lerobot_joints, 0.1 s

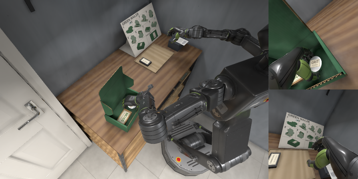R joints 79 16 -79 91 25 -67 84, 614 55 1071, 36 28 -89, 93 -1 37, 45, tips 15 17 124, 21 76 125, 4 77 125, -12 77 122, -27 79 109. L joints 61 105 -101 126 23 -49 96, 293 501 878, -1 1 -100, -77 -64 0, 58, tips 15 -9 124, 21 -84 126, 4 -81 125, -12 -77 122, -28 -80 110. Torso joints 466. Base. Camera -174 673 1770, 53 -22 -82, -38 -93 0
{"right_j1.pos": 78.7, "right_j2.pos": 16.1, "right_j3.pos": -79.1, "right_j4.pos": 91.1, "right_j5.pos": 25.3, "right_j6.pos": -67.2, "right_j7.pos": 84.2, "right_grip.pos": 47, "right_thumb_x.pos": 15.3, "right_thumb_y.pos": 16.7, "right_thumb_z.pos": 124.3, "right_index_x.pos": 20.6, "right_index_y.pos": 76.4, "right_index_z.pos": 125.3, "right_middle_x.pos": 4.1, "right_middle_y.pos": 77.3, "right_middle_z.pos": 125.0, "right_ring_x.pos": -12.3, "right_ring_y.pos": 77.2, "right_ring_z.pos": 121.9, "right_little_x.pos": -27.4, "right_little_y.pos": 79.2, "right_little_z.pos": 109.1, "left_j1.pos": 61.4, "left_j2.pos": 104.6, "left_j3.pos": -101.5, "left_j4.pos": 125.9, "left_j5.pos": 23.3, "left_j6.pos": -49.3, "left_j7.pos": 96.5, "left_grip.pos": 61, "left_thumb_x.pos": 14.7, "left_thumb_y.pos": -9.2, "left_thumb_z.pos": 124.4, "left_index_x.pos": 21.5, "left_index_y.pos": -84.3, "left_index_z.pos": 125.6, "left_middle_x.pos": 4.1, "left_middle_y.pos": -80.7, "left_middle_z.pos": 124.8, "left_ring_x.pos": -12.5, "left_ring_y.pos": -76.9, "left_ring_z.pos": 121.9, "left_little_x.pos": -27.7, "left_little_y.pos": -79.8, "left_little_z.pos": 109.5, "t1.pos": 465.6, "forward.pos": 0.0, "left.pos": 0.0, "turn_left.pos": 0.0}

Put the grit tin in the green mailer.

{"right_j1.pos": 78.7, "right_j2.pos": 16.0, "right_j3.pos": -79.1, "right_j4.pos": 91.0, "right_j5.pos": 25.3, "right_j6.pos": -67.2, "right_j7.pos": 84.2, "right_grip.pos": 47, "right_thumb_x.pos": 15.3, "right_thumb_y.pos": 16.6, "right_thumb_z.pos": 123.8, "right_index_x.pos": 20.6, "right_index_y.pos": 76.5, "right_index_z.pos": 125.3, "right_middle_x.pos": 4.1, "right_middle_y.pos": 77.3, "right_middle_z.pos": 125.0, "right_ring_x.pos": -12.3, "right_ring_y.pos": 77.1, "right_ring_z.pos": 121.8, "right_little_x.pos": -27.4, "right_little_y.pos": 79.3, "right_little_z.pos": 109.1, "left_j1.pos": 61.4, "left_j2.pos": 104.5, "left_j3.pos": -101.4, "left_j4.pos": 125.7, "left_j5.pos": 23.5, "left_j6.pos": -49.1, "left_j7.pos": 96.3, "left_grip.pos": 78, "left_thumb_x.pos": 14.7, "left_thumb_y.pos": -1.6, "left_thumb_z.pos": 124.5, "left_index_x.pos": 21.0, "left_index_y.pos": -91.9, "left_index_z.pos": 125.7, "left_middle_x.pos": 4.1, "left_middle_y.pos": -90.6, "left_middle_z.pos": 125.7, "left_ring_x.pos": -12.5, "left_ring_y.pos": -91.1, "left_ring_z.pos": 121.9, "left_little_x.pos": -27.4, "left_little_y.pos": -93.4, "left_little_z.pos": 107.5, "t1.pos": 465.6, "forward.pos": 0.2, "left.pos": 0.1, "turn_left.pos": 0.0}
